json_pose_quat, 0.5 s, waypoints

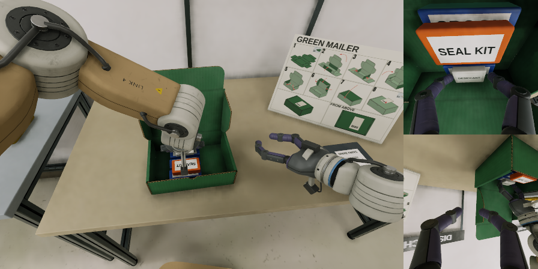R 437 -126 967, 73 55 -40, -60 80 0, 31, tips 0 -25 146, 0 23 146. L 476 111 851, 48 13 -87, -25 97 0, 66, tips 0 41 146, 0 -41 146. Base. Head 7 48. Camera 102 7 1344, 66 8 -74, 11 -99 0
{"right": {"position": [0.437, -0.126, 0.967], "rotation": [0.518, -0.264, 0.795, 0.174], "gripper": 0.031, "thumb": [0.000, -0.025, 0.146], "index": [0.000, 0.023, 0.146]}, "left": {"position": [0.476, 0.111, 0.851], "rotation": [0.257, -0.124, 0.958, 0.032], "gripper": 0.066, "thumb": [0.000, 0.041, 0.146], "index": [0.000, -0.041, 0.146]}, "base": [0.000, 0.000, 0.000], "head": [0.113, 0.834]}

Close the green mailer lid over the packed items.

{"left": {"position": [0.439, 0.101, 0.902], "rotation": [0.190, -0.126, 0.974, 0.022]}}
